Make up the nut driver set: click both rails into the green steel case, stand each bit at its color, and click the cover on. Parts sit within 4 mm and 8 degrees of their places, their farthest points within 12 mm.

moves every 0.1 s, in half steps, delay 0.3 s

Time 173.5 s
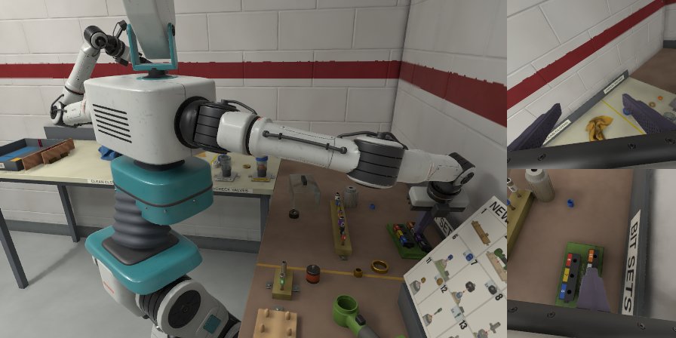C522 R619631445506590543599499488000e553550380 L400524590548545575575524438128e330558533

R500496498
R500490498
R500490500
hold
hold
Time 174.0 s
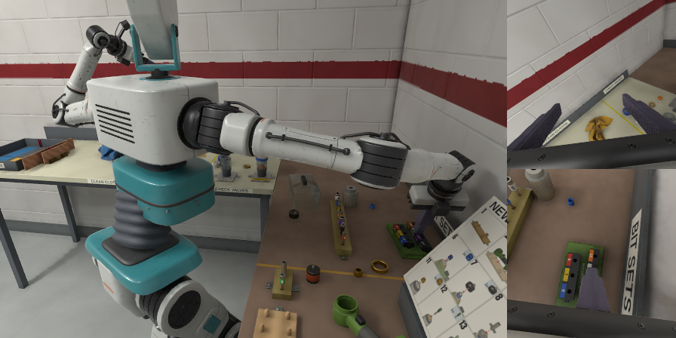C522 R619630444505591540599500488000e553550380 L401524590548545575574525438128e330558534

R495472503502504500500
R485446506502508500500
R458450512504514499500
R430470524506520499525
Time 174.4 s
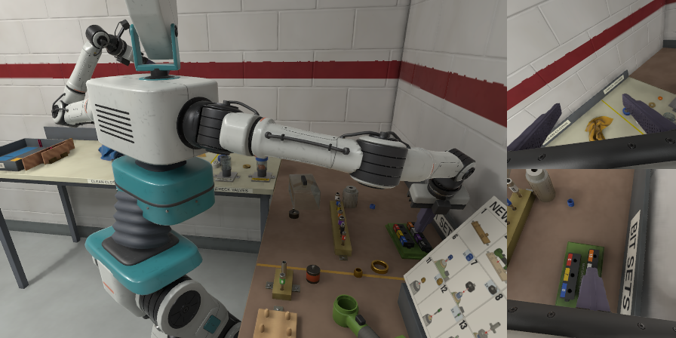C522 R618627445505591541599500487000e553548378 L401524590548545575574525438128e330558534

R417486530508524498500
R413496530508526500500
R411502533508528500500
R412500535510530498500
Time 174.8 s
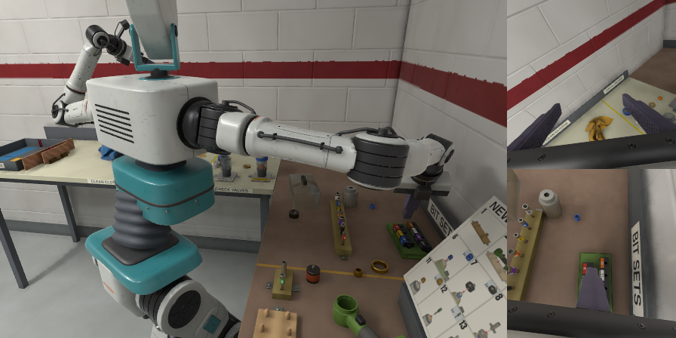C522 R605619449513589543596499473010e547544366 L401524590548545575575525438128e330558533

R414500534510530498500
R415498534510530498500
R423500532508528498500
R431500530507524496500
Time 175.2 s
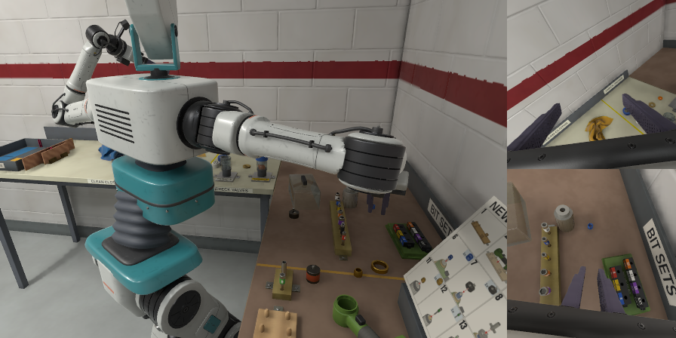C522 R586619457525586544588499452025e542542360 L401524590548545575575525438128e330558533

R441498528506514499500
R452498523
R475500514
R493502506500500500500
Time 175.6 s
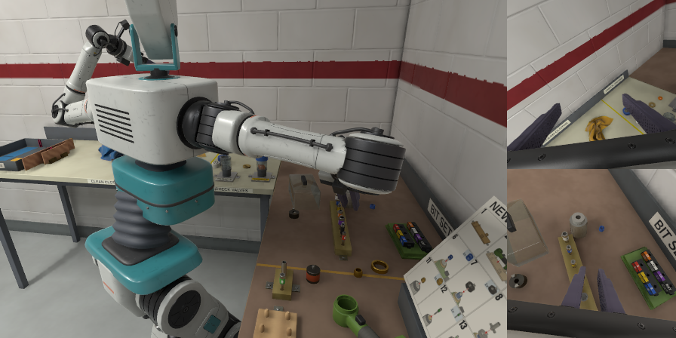C522 R570619463535583543578500438025e543543361 L401524590548545575574525438128e330558533

hold
hold
R501518498
R501534498
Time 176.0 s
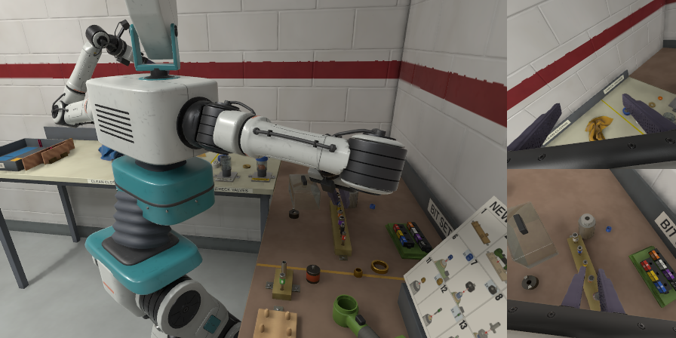C522 R567619465535583544578500438025e544544363 L401524590548545575574525438128e330558533

R501534498
R501526498
R500514498
R500504500
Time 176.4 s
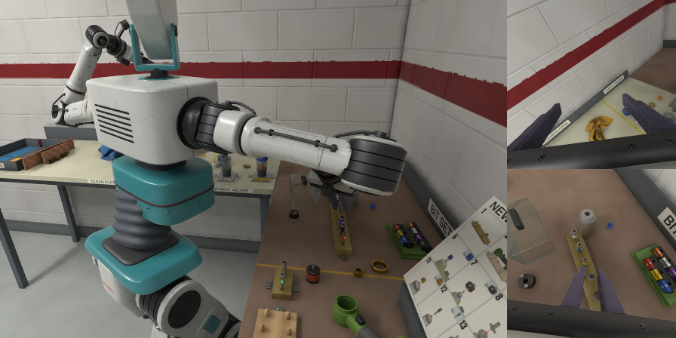C522 R567624465535583543578500438025e545545364 L401524590548545575574525438128e330558533

hold
R500500500498500500475
hold
hold
hold
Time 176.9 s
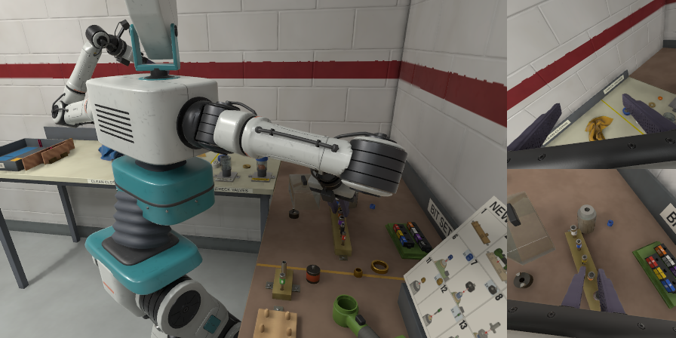C522 R567626465535583544578500438025e545545364 L401524590548545575574525438128e330558533

hold
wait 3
R500468500
R506438499
R534436494500504500500
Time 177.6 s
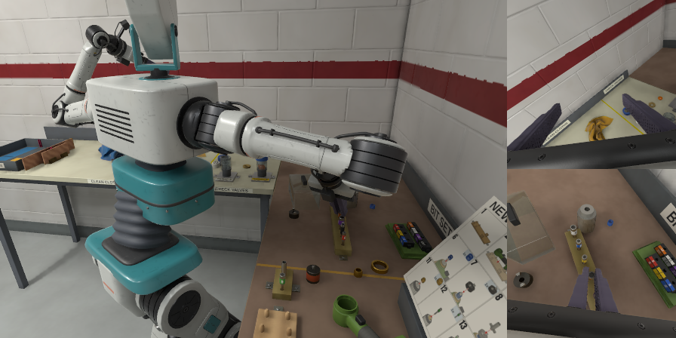C522 R567626465534584543578500438012e545545365 L401524590548545575574525438128e330558533

R565450489
R587472486500504502500
R599490483502506500500
R603500482
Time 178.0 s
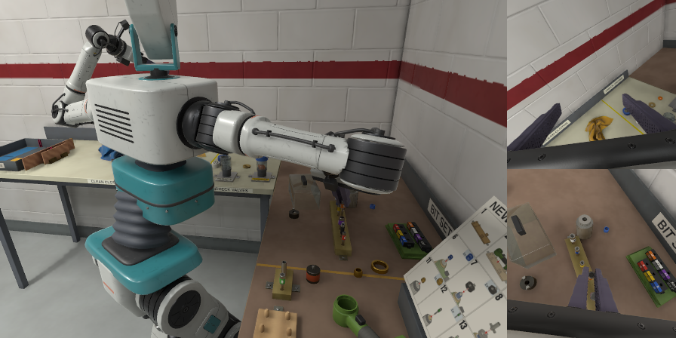C522 R572615464535584542577500437012e543543361 L401524590548545575574525438128e330558533

R603502482500504500500
R603502482500506500500
R601504483
R592508483500504498500e518502527 Le500500502
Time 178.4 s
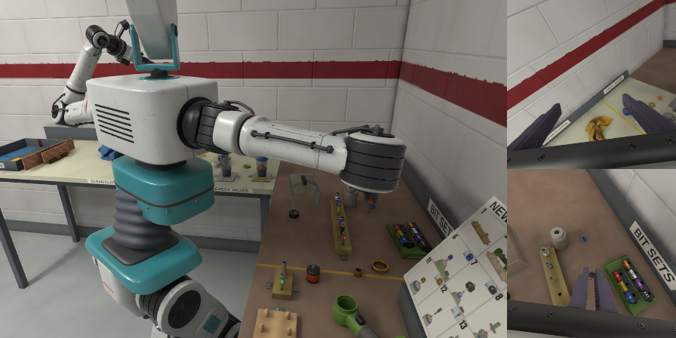C522 R594613460536583542576501434012e544543363 L401524590548545575574525438128e330558533

R581512485500504498500
R557520491500504498500
R531530493
R516520496500502498500
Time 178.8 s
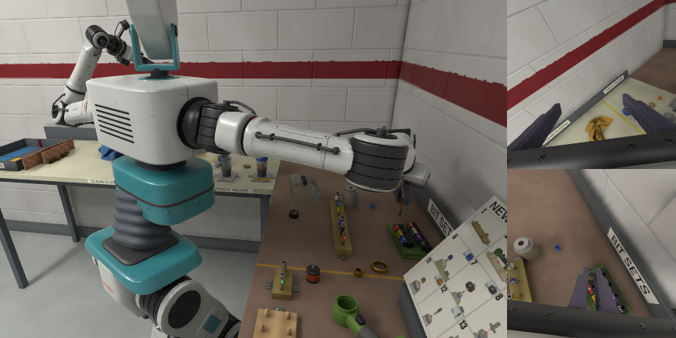C522 R615614456537583541573501432012e548544369 L401524590548545575574525438128e330558534

hold
hold
hold
R500502498
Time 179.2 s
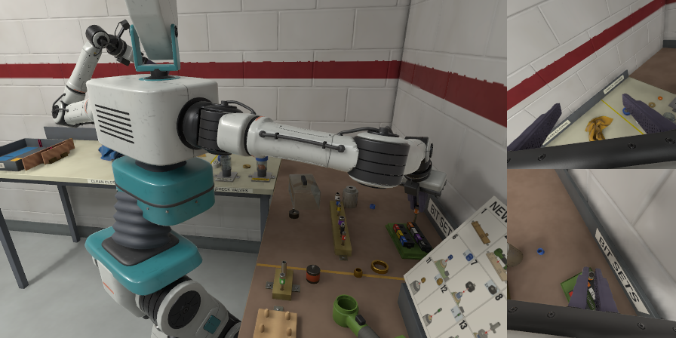C522 R622618455538583540572501431012e550545372 L401524590548545575574525438128e330558534

R499506496
R500514498
R500520500
R498524500
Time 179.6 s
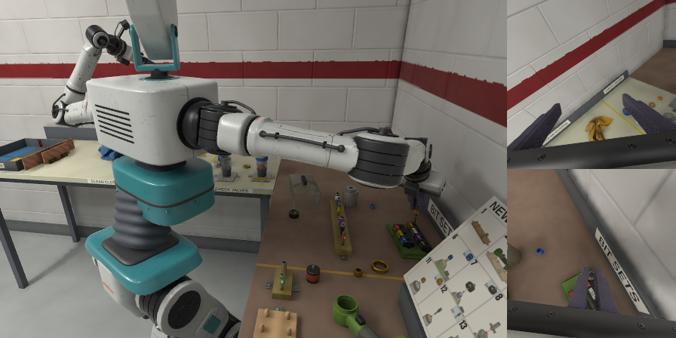C522 R622619455538583540572500431012e550545371 L401524590548545575574525438128e330558534

R498526499
R498526499
R498524499
R497522497
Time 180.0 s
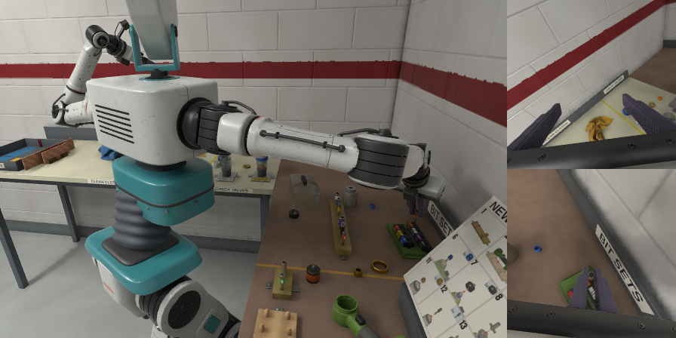C522 R622624455538583540572500431012e550546372 L401524590548545575574525438128e330558534

hold
hold
R498512499
R500504498497500503510
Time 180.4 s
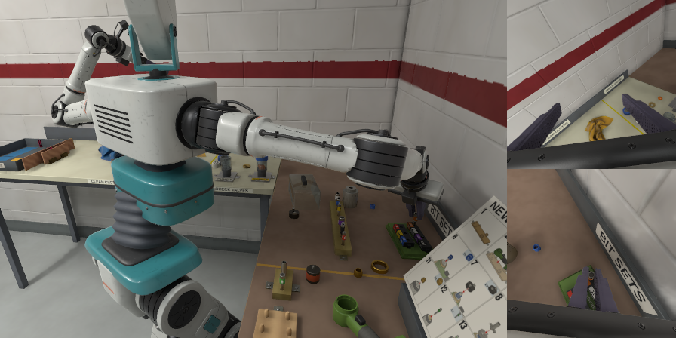C522 R622624455539582541572500431012e550547372 L400524590548545575575524438128e330558534

R500502500497500503508
R498500500499500502500
hold
R500498500
hold
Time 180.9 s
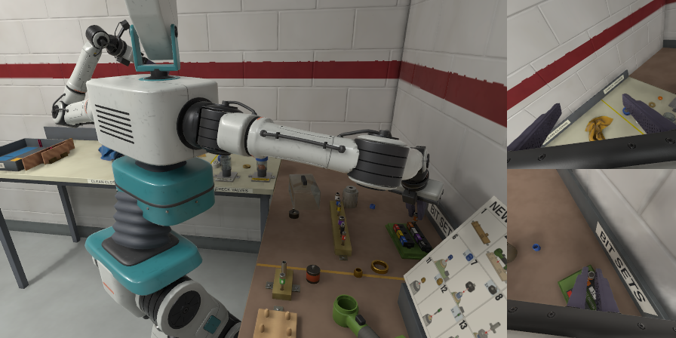C522 R622625455538583540572500431022e550547372 L401524590548545575574525438128e330558534

hold
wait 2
R491476504
R476456514
R451464530500498500500
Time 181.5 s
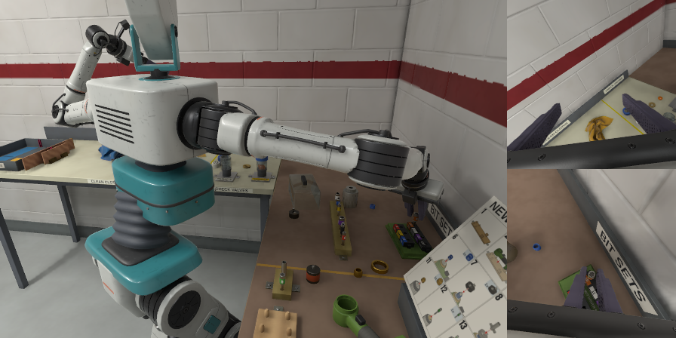C522 R621624455538584540572500431020e550547372 L401524590548545575574525438128e330558534

R426484546500496500505
R418496552500496500500
R418500554502496500500
R419500560502496500500
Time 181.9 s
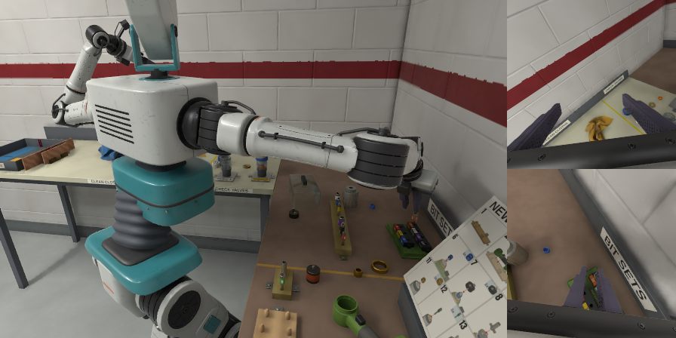C522 R613618460538584540573500432020e549545370 L401524590548545575575525438128e330558534

R420500562500496500500
R422500563500496500500
R424500563502496500500e519508545
R428502562502496500500e520506549
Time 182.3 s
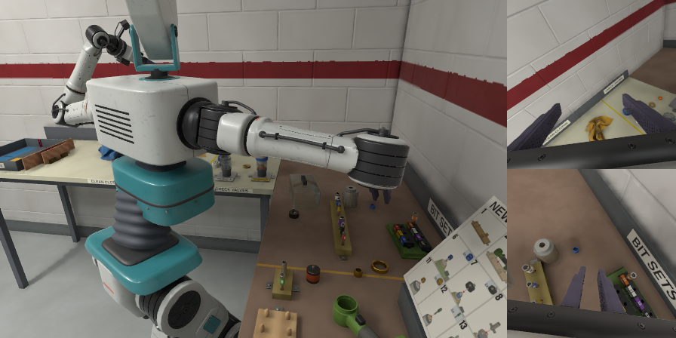C522 R595617472537583542575500434025e551547374 L401524590548545575575525438128e330558534

R436502560500496500500
R449506555500496500500
R466510547502496500500
R484508526
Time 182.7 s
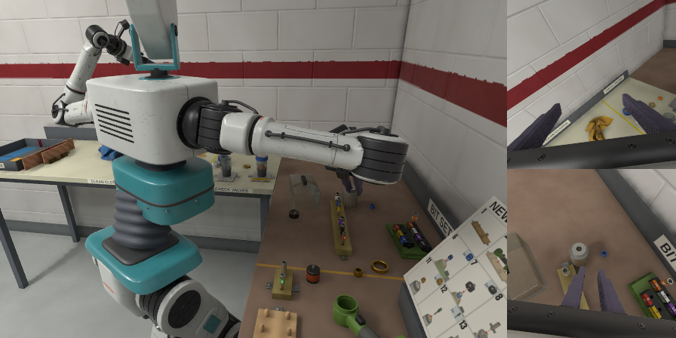C522 R581617485537582543576500435025e554548382 L401524590548545575574525438128e330558534

R496502507
hold
hold
R500516500500498502500
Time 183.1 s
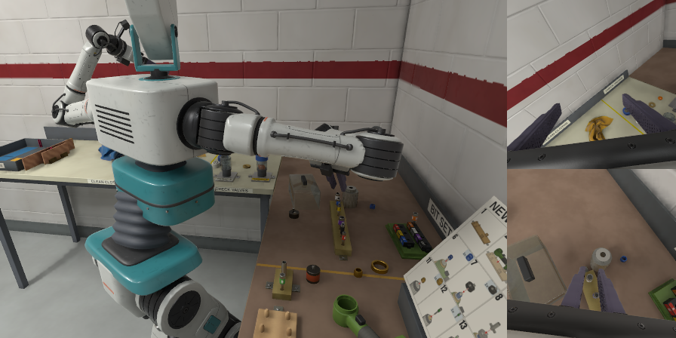C522 R572619494536582544578500437025e557551391 L401524590548545575574525438128e330558534

R500532502
R500534502
R500528500
R500514500
hold
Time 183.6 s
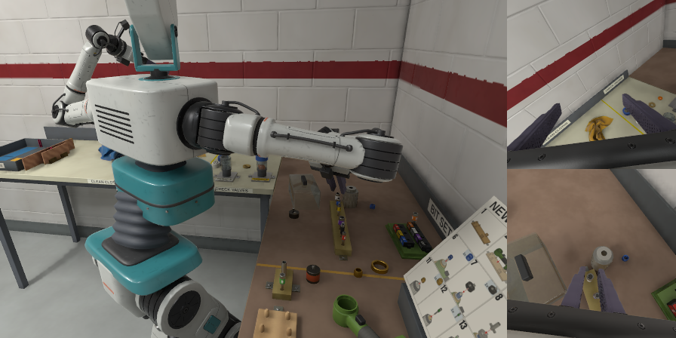C522 R573622494535582545578501438025e557552391 L401524590548545575574525438128e330558534

R500500500
R500500500498500500474
hold
hold
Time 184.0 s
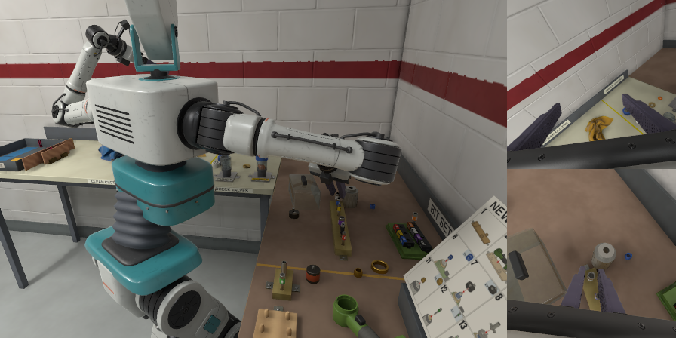C522 R572626495535582545578501438025e557554391 L401524590548545575574525438128e330558534

hold
hold
hold
R500472500
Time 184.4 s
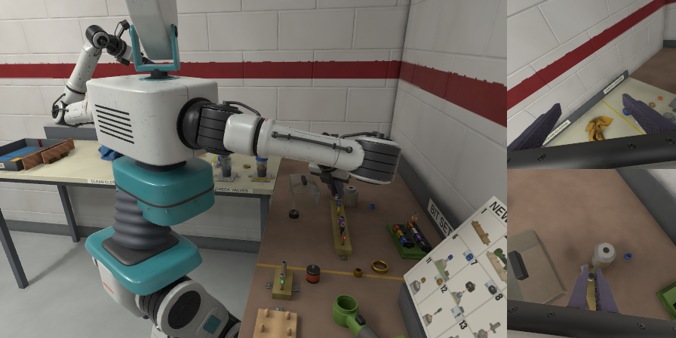C522 R573626495535583544578500438013e557553392 L401524590548545575574525438128e330558534

R501440498
R507422484500498500500
R514424470
R533450449500496500500
R552482433500496500500
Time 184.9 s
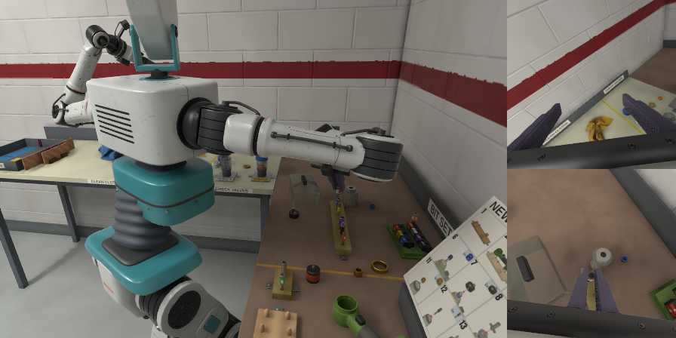C522 R573615493535583545579500438013e556550389 L401524590548545575574525438128e330558534

R563498426500496500500
R567502427
R570500430500498500500
R571500434500498500500
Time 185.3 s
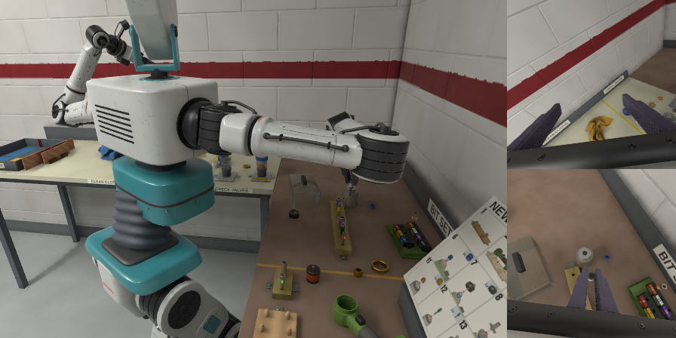C522 R583609479533583546581500441013e551546374 L401524590548545575574525438128e330558534

R573504434500498500500
R573508434500496498500
R574510438
R575512442
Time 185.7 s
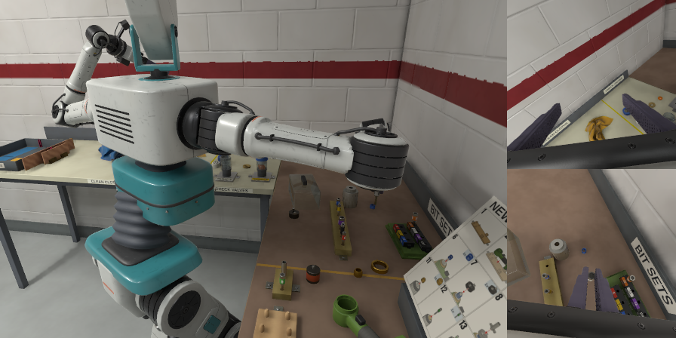C522 R599609464532583546582501442013e546543365 L401524590548545575574525438128e330558534

R568518449500498498500
R558524460
R539532474498498500500
R520536487
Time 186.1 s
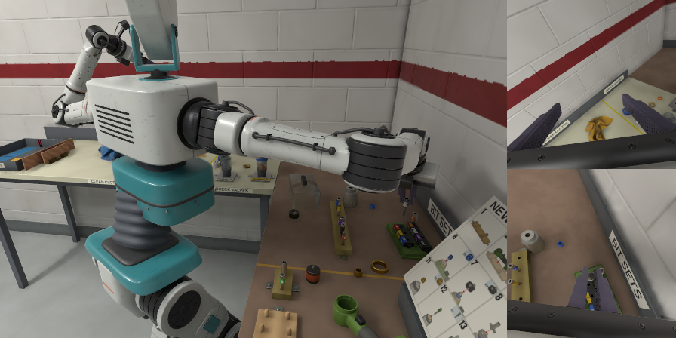C522 R615612451532582547583501444013e545543364 L401524590548545575574525438128e330558534

R507522496500500498500
hold
R498500499
hold
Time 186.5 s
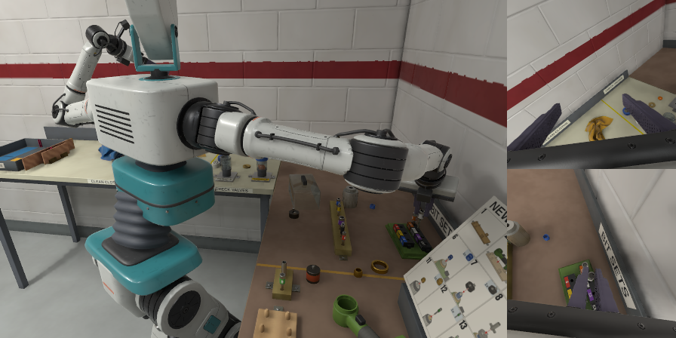C522 R621618448531582547583500445013e546545366 L401524590548545575574525438128e330558534

hold
R500502500500500502500
R500506500
R500514500
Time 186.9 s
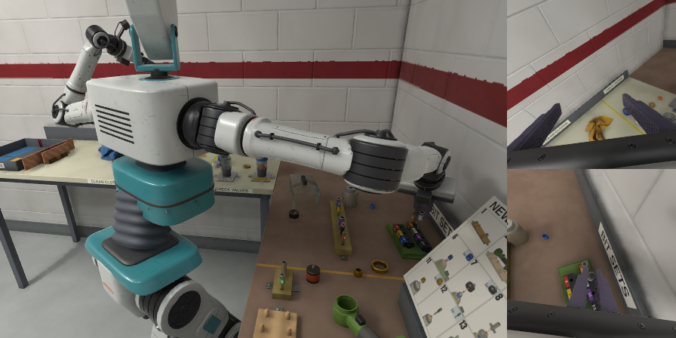C522 R621618448532582547583500444013e546545366 L401524590548545575574525438128e330558534

R500522500
R500524500
R498528500
R498528500
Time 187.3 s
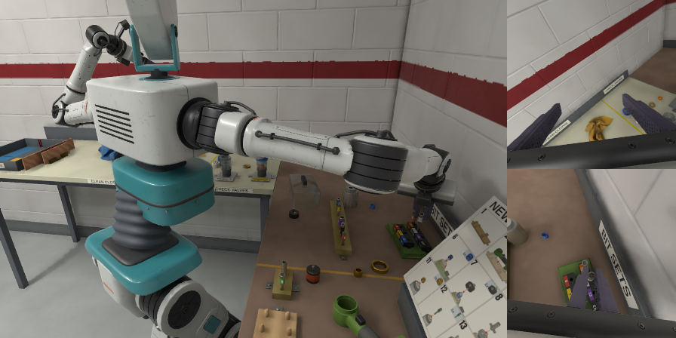C522 R621621447531582547583501444013e547545366 L401524590548545575574525438128e330558534

R498526499
R497524497
R497526497497498503500
hold
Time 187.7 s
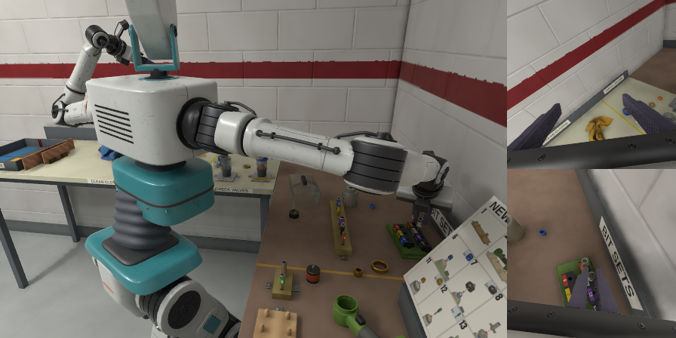C522 R621624447532582548583500444013e547546367 L400524590548545575575524438128e330558534

hold
R498514499
R498504500497500503510
R498502500497500503508
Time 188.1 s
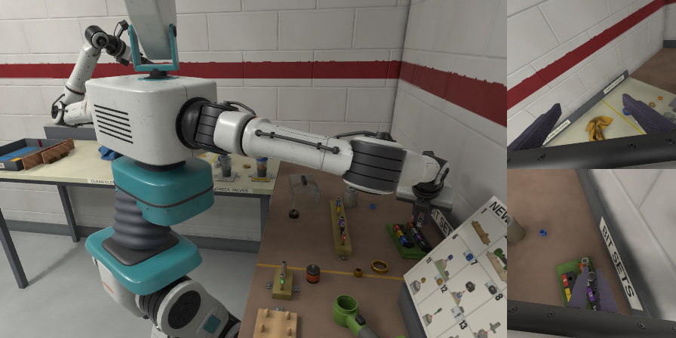C522 R621624447532582548583500445013e547546367 L400524590548545575575524438128e330558534

R498502500499500502500
hold
hold
hold
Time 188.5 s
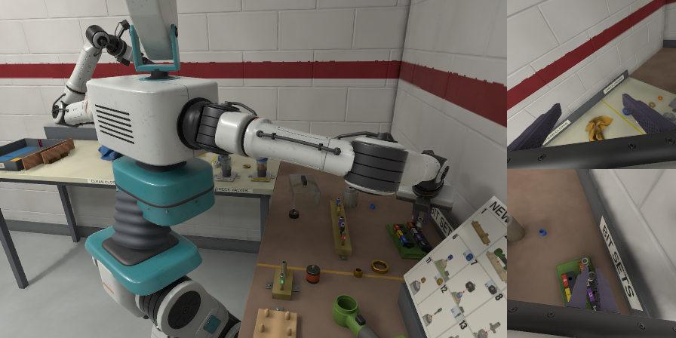C522 R621624448531583547583500445013e547546367 L401524590548545575574525438128e330558534

R502498500
hold
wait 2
R500468500
R494440499
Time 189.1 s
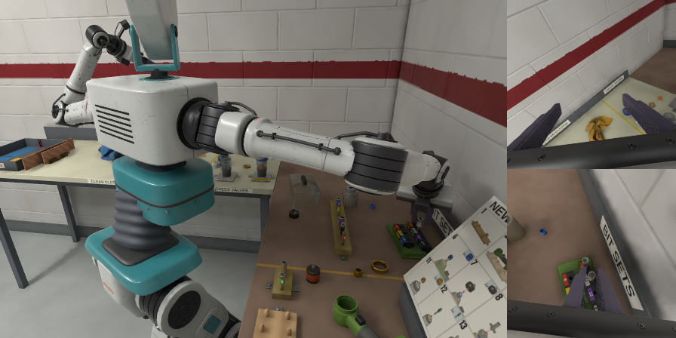C522 R621624448530583547583500445021e547546367 L401524590548545575574525438128e330558534

R459446491
R423470485
R405488481498500500500
R399498480
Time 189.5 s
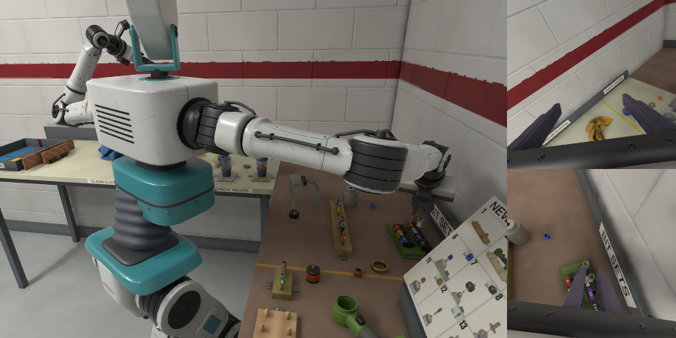C522 R617615447531583547583500445021e544543363 L401524590548545575574525438128e330558534

R397502481
R397502481e452480460
R399504480499500504500
R399506480
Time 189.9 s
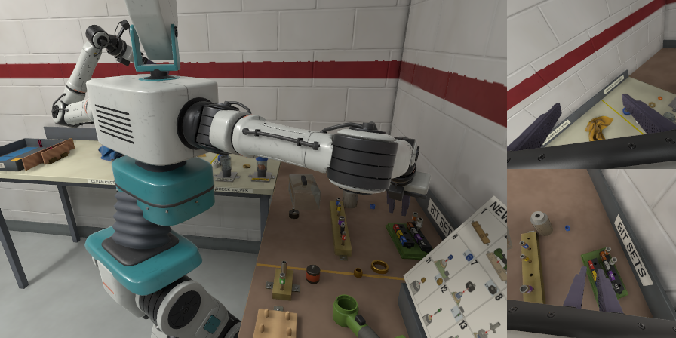C522 R595613443531583546583499444021e534537351 L401524590548545575575525438128e330558534

R401510480499498502500
R410514484
R429522488499500502500
R449528491
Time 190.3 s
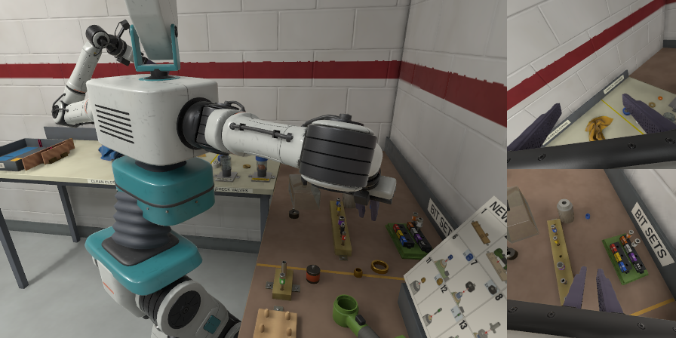C522 R573614438530584545583500445021e522532344 L401524590548545575575525438128e330558534

R474518496
R491506498
hold
hold
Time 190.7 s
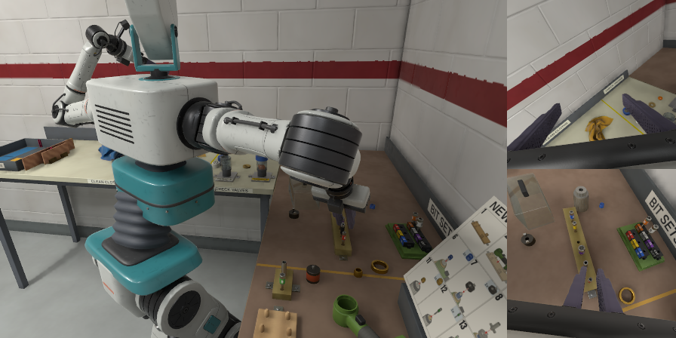C522 R561619436530584545583500444021e519530342 L401524590548545575574525438128e330558534

R504518499
R504534499
R504534499
R503526497
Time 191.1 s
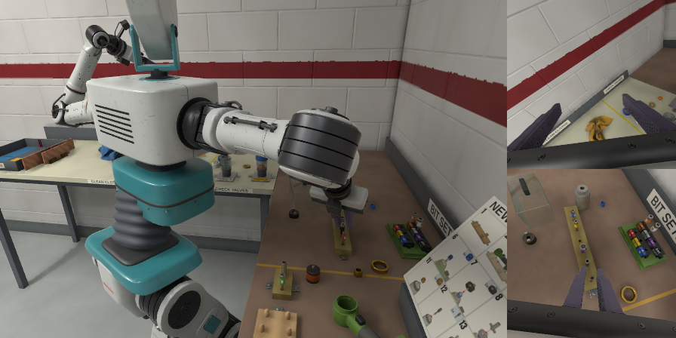C522 R561620436530585545583500445021e519530342 L401524590548545575574525438128e330558534

R500514498498498500500
hold
R500502500500500500500
R500500500500500500479
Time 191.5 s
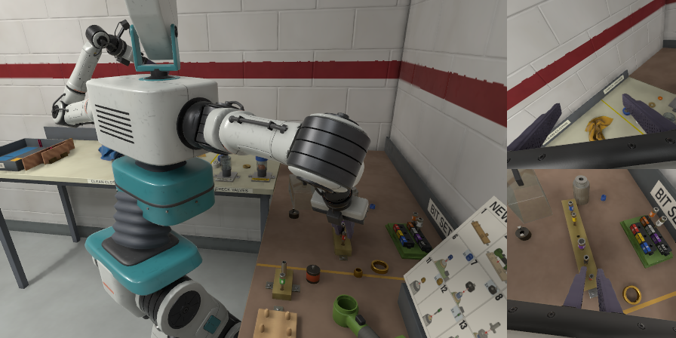C522 R562626435529585544584500445021e522532343 L401524590548545575574525438128e330558534

hold
R500500500
hold
hold
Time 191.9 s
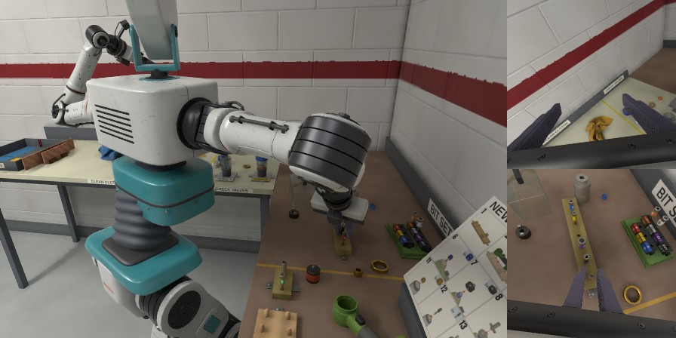C522 R562626435529585544584500445021e522532343 L401524590548545575574525438128e330558534

hold
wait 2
R502470500
R506442501e475488487
R527436510500502500500
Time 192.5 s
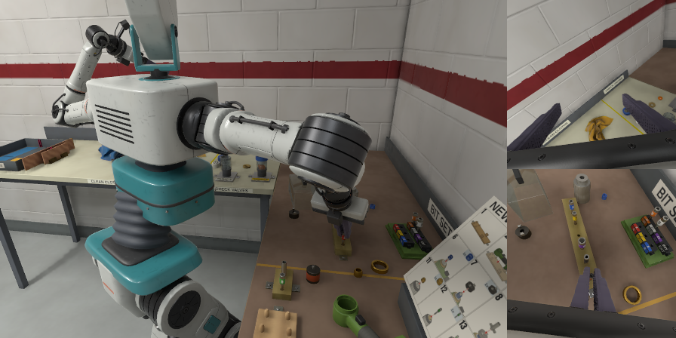C522 R562626435529585544584500445008e522532343 L401524590548545575574525438128e330558534

R556446520501504498500
R578470527500506500500
R590490533500506500500
R594500534
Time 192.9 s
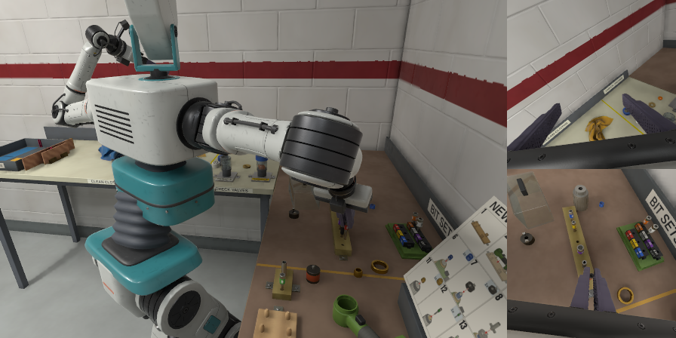C522 R566615437529585544583500444008e521531343 L401524590548545575575525438128e330558534

R594502532500504498500
R594502532500506498500
R592504532500506498500
R585508530501506498500
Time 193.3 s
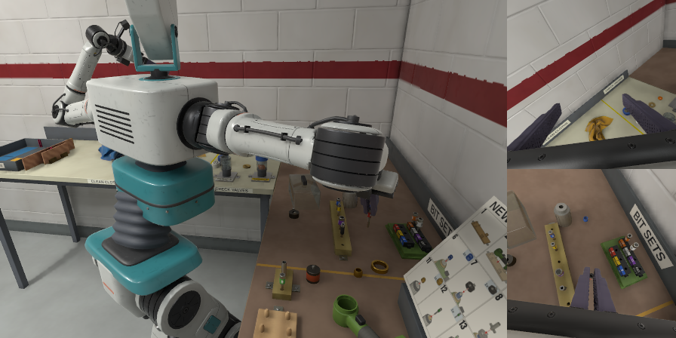C522 R586613444530585543581501442008e534537352 L401524590548545575574525438128e330558534

R573514524
R551522517500504498500
R529526510
R513518503
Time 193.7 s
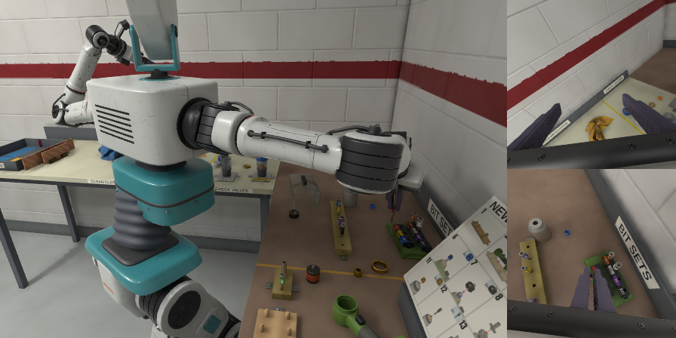C522 R605614451532585542579501439008e544543362 L401524590548545575574525438128e330558534

R504506499
hold
hold
R498502500
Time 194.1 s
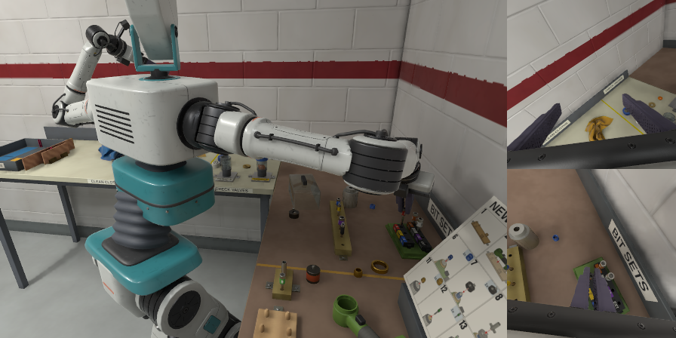C522 R611619453533585541578500437008e546545365 L401524590548545575574525438128e330558534

R498506500
R498514500
R500522500
R500524500
R500526498
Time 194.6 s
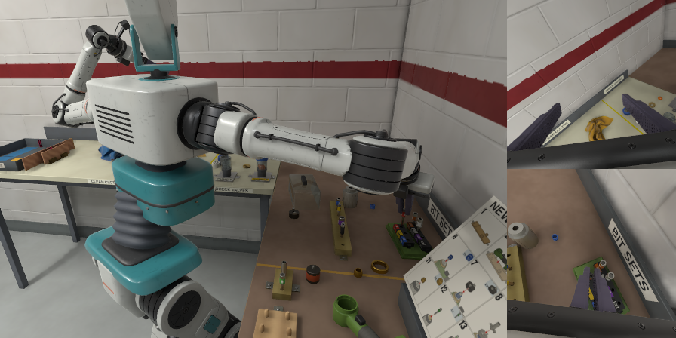C522 R611620453533585541578500438008e546545365 L401524590548545575574525438128e330558534

R498528499
R498526499
R497522497
R497522497499500502500
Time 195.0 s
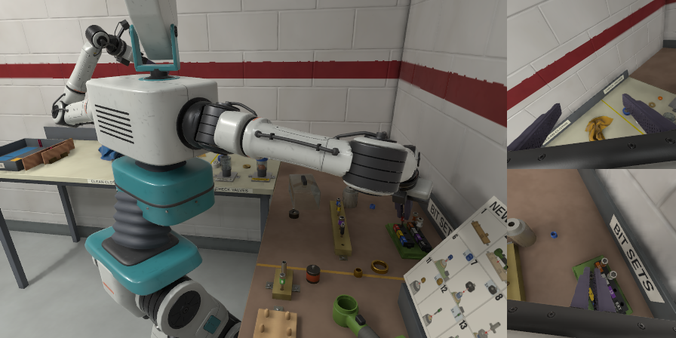C522 R611624453533585542578500437008e546546366 L401524590548545575574525438128e330558534

hold
hold
R498512499
R498504500497500503510
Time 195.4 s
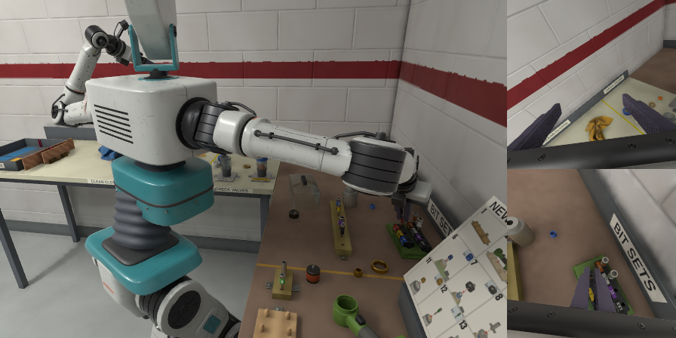C522 R611625453534584542578500437008e546546366 L400524590548545575575524438128e330558534

R498502500499500502508
hold
hold
R500498502
hold
